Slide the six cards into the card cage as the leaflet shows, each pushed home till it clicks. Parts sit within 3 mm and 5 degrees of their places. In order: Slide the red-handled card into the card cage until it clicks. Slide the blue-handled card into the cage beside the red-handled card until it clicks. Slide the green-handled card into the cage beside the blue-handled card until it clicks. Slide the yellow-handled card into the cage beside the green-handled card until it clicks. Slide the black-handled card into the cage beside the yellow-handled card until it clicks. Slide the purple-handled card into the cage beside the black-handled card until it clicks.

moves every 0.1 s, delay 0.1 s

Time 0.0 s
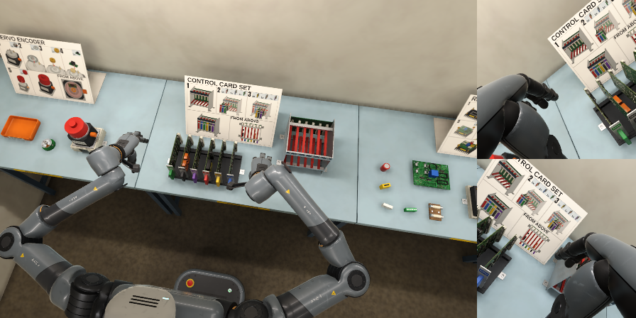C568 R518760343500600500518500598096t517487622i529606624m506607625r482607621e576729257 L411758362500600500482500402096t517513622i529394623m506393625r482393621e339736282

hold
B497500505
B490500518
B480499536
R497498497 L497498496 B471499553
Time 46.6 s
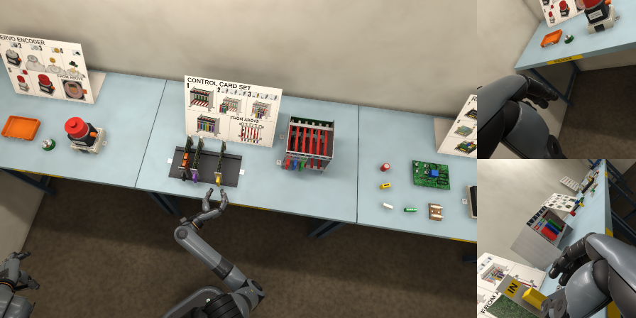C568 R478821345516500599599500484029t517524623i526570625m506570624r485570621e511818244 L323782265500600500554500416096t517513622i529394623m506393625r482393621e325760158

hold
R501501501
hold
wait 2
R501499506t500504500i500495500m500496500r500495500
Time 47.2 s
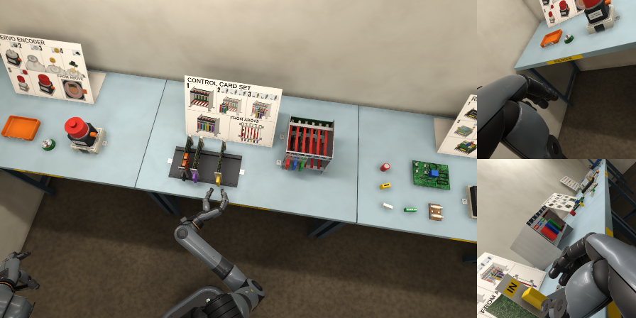C568 R478822346516500599599500484029t517524623i526570625m506570624r485570621e511818244 L323782265500600500554500416096t517513622i529394623m506393625r482393621e325760158

R502499513
R502499516500501501500t500504500i499495500m500496500r500495500
R502499516t500503500i499494500m500496500r500495500
R501500513t500503500i499495500m500496500r500495500
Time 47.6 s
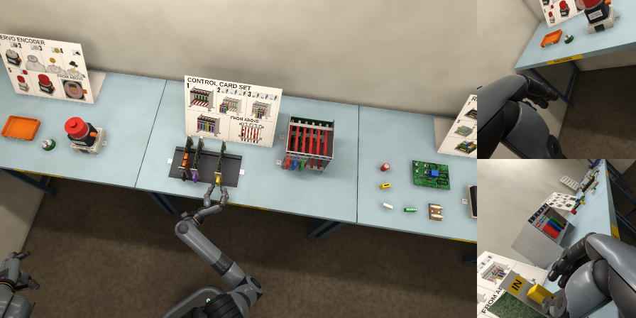C568 R479821351517500599599500483020t517528623i525565625m506566624r486565621e509818247 L323782265500600500554500416096t517513622i529394623m506393625r482393621e325760158

R501500509t500503500i499494499m500496500r500495500
R501499505t500503500i499494499m500496500r500495500
R501499503t500504500i500495500m500496500r500495500
Rt500504500i500496500m500496500r500495500
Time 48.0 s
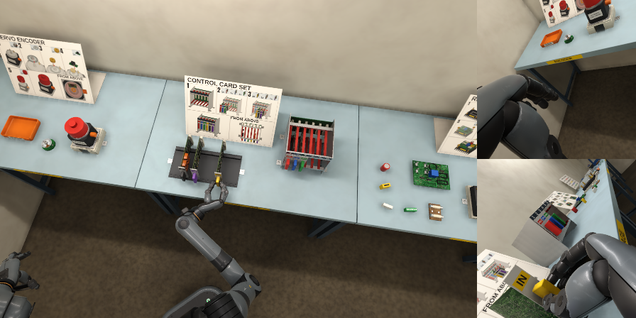C568 R480821355517500599599501483011t517531623i524558624m506561624r486559621e508818250 L323782265500600500554500416096t517513622i529394623m506393625r482393621e325760158

Rt500499500i500502500m500496500r500494500
Rm500496501r500500499
Rm500495500
Rm500495500
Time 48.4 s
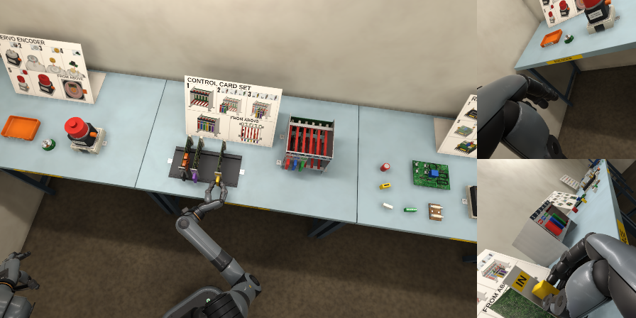C568 R480821355517500599599500483011t517529624i525559624m506556625r487556621e508818250 L323782265500600500554500416096t517513622i529394623m506393625r482393621e325760158

Rt501513497i500494498m500498498r500499500
Rt504533487i499483493m500493495r500497499
Rt507548473i498474487m500487492r500494498
R500499500500500499500t508548469i498473485m500483490r501493497
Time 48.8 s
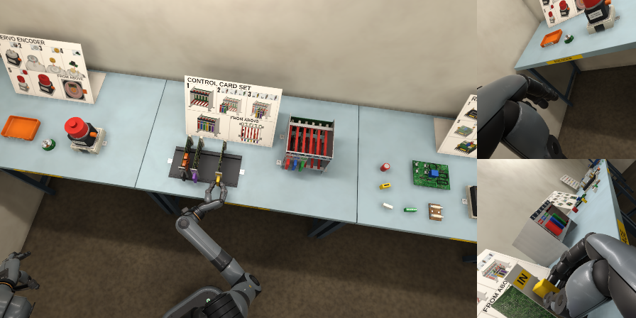C568 R480821355517500599599500483006t517534623i524557624m506556625r487556620e508818250 L323782265500600500554500416096t517513622i529394623m506393625r482393621e325760158

R502491498502501497500i498472485m500482490
R506483495504501495500
R520484487503501495500t508546470i498471484e521495491
R535489479502501497500r500495498e533492480
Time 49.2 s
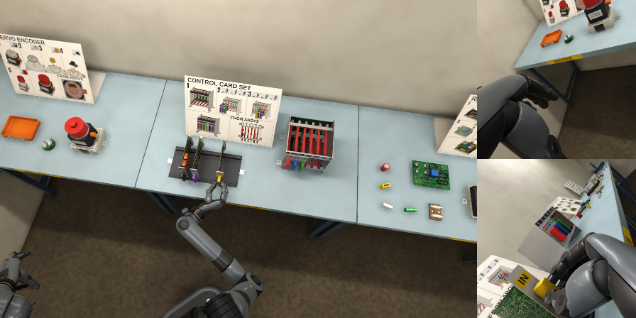C568 R481817353518496598598496482005t517535622i524557624m506556624r487555620e509817250 L323782265500600500554500416096t517513622i529394623m506393625r482393621e325760158

R545494474e538490471
R548496472e537487466
R548497472e536483464
R546497473e533480465
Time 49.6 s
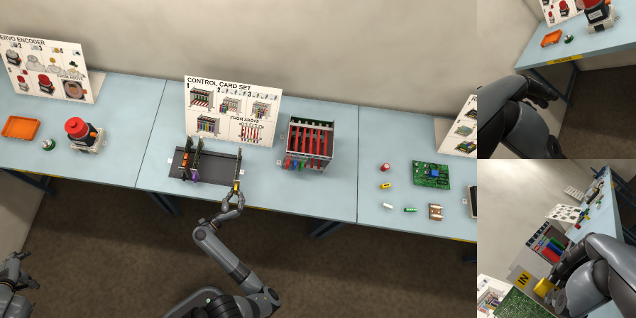C568 R501814342518496598598494482005t517535622i524557624m506556624r487555620e525813238 L323782265500600500554500416096t517513622i529394623m506393625r482393621e325760158

R545497473e530477465
R546497473501500499500e527474464
R548497473e525472464
R548497475e522470467
